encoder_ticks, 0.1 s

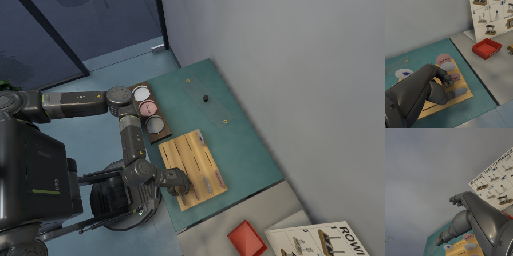R joints 22 60 28 111 -87 61 -109, 462 -370 427, 41 90 -14, 91 -41 0, 96, tips 15 -12 123, 21 106 124, 4 106 125, -13 107 122, -28 104 102. L joints 76 -2 -82 94 38 -82 103, 433 -202 117, -6 -40 -91, -100 -2 7, 14, tips 15 -32 124, 24 -61 126, 7 -61 125, -10 -40 66, -22 -39 59. Torso joints 271. Base. Camera 472 -249 840, 13 36 -92, 93 -37 -1
2299,2726,2363,3309,1057,2744,812,96,15,-12,123,21,106,124,4,106,125,-13,107,122,-28,104,102,2909,2022,1115,3118,2476,1119,3221,14,15,-32,124,24,-61,126,7,-61,125,-10,-40,66,-22,-39,59,271,0,0,2048

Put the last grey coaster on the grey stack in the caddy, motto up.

2298,2725,2364,3309,1057,2744,810,96,15,-12,123,21,106,124,4,106,125,-13,107,122,-28,104,102,2913,2018,1100,3109,2478,1132,3230,14,15,-32,125,24,-61,126,6,-61,125,-10,-40,66,-21,-39,59,272,0,0,2048
